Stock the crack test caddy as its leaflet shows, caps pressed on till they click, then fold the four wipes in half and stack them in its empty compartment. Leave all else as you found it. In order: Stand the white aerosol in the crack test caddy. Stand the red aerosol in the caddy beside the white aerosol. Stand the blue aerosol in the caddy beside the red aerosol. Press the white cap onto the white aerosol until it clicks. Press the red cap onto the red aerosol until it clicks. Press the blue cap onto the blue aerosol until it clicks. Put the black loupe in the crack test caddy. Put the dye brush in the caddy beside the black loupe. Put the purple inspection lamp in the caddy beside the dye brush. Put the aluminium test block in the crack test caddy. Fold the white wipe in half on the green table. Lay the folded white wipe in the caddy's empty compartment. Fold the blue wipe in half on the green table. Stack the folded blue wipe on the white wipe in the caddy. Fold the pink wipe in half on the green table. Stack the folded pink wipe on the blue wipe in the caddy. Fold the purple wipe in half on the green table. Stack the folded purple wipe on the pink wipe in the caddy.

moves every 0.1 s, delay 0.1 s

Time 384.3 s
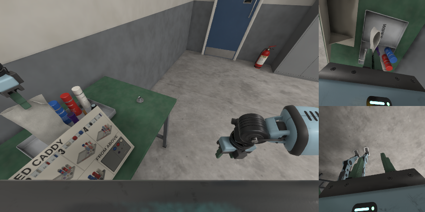C545 R569632303500600500600500502051e632544274 L376579329500600500410500543003e357551259 E500546

hold
hold
L493500502500500501500
L485501504501500502500
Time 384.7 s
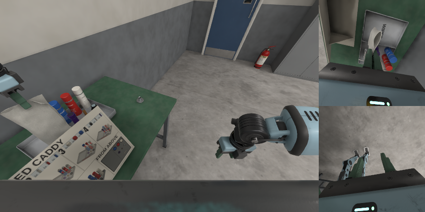C545 R569632304500600500600500502051e632544274 L376579329500600500410500543003e357551259 E500546

L475501507502500504500
L466501510503500505500
L460501512503500506500
L458501512503500507500
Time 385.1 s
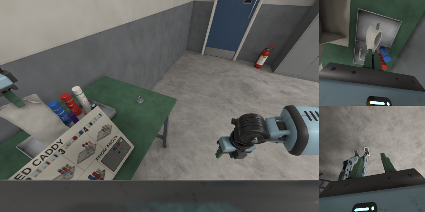C545 R569632304500600500600500502051e632544274 L366580332495600502410494542003e357551259 E500546

L458501512503500507500
L458502512503500507500
L458502513503500507500
L459502513503500507500
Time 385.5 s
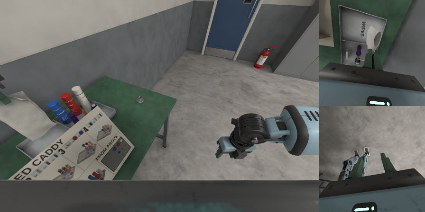C545 R569632304500600500600500502051e632544274 L347580337486599506411484542003e358551260 E500546

L465503512503500506500
L470504511503500505500
L474505511503500505500
L476506510502500505500
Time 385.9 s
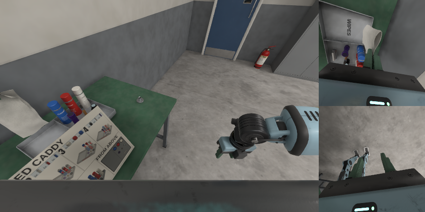C545 R569632304500600500600500502051e632544274 L333581342478597510412476541003e360551264 E500546

L477507511502500505500
L478508511502500504500
L482510509502500503500
L487513506502500503500
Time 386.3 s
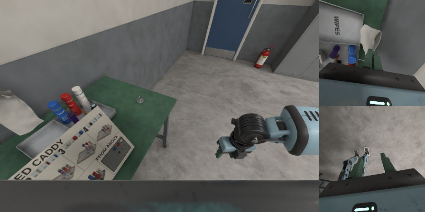C545 R569632304500600500600500502051e632544274 L321585347472595513414469540003e362551269 E500546

L493515503
L497516501500500501500
L499517501
L499517501
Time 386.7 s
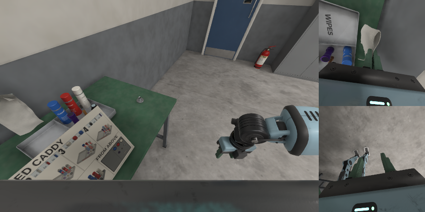C545 R569632304500600500600500502051e632544274 L318591349469594514415466539003e363553270 E500546

L499515500
L499512500
L500507500
hold
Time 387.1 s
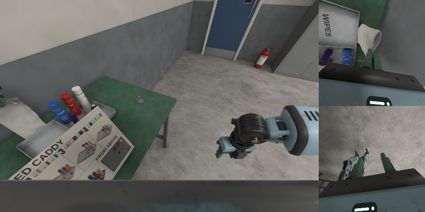C545 R569632304500600500600500502051e632544274 L317597349469594514415466539003e363556270 E500546

L500500500
hold
hold
hold
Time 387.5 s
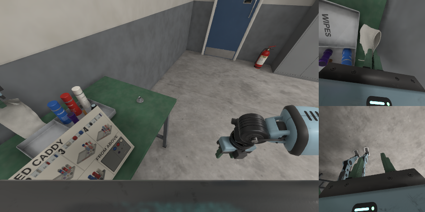C545 R569632304500600500600500502051e632544274 L317598349469594514415466539003e363556270 E500546

hold
hold
hold
hold
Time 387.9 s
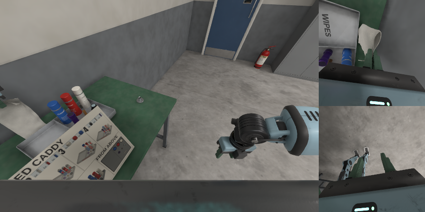C545 R569632304500600500600500502051e632544274 L317598349469594514415466539003e363556270 E500546

hold
L506504497e496498494
L512509494500500499500e493500488
L517514492
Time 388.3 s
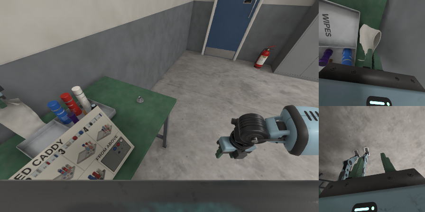C545 R569632304500600500600500502051e632544274 L318599349469594514415466539003e362556269 E500546

L521518490499500498500
L523517489499500498500
L524518489499500498500
L524519489499500498500
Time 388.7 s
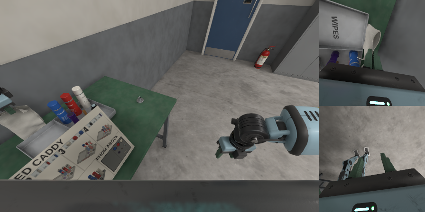C545 R569632304500600500600500502051e632544274 L327606344471595513414468539003e359557262 E500546

L523519489499500498500
L523518489499500497500
L523519490499500497500
L523519490498500496500
